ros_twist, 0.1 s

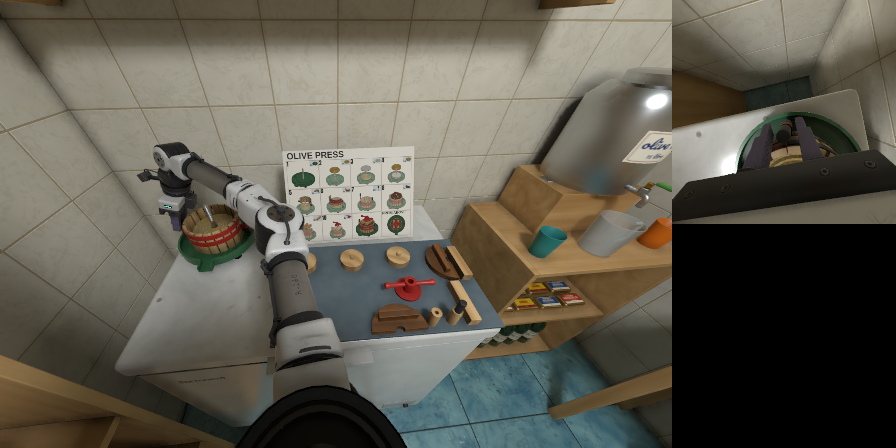R 841 392 97, 1 34 -94, 100 -4 0, 32. Base. Head -8 41. Camera 254 -12 548, 75 -11 -65, -14 -99 0

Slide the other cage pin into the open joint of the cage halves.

twist: {linear: {x: -0.021, y: -0.047, z: 0.175}, angular: {x: -0.03, y: 0.11, z: -0.17}}
gripper: {position: 0.032}
cmd_vel: {linear: {x: 0.000, y: 0.000}, angular: {z: 0.00}}
head: {pan: 0.00, tilt: 0.00}
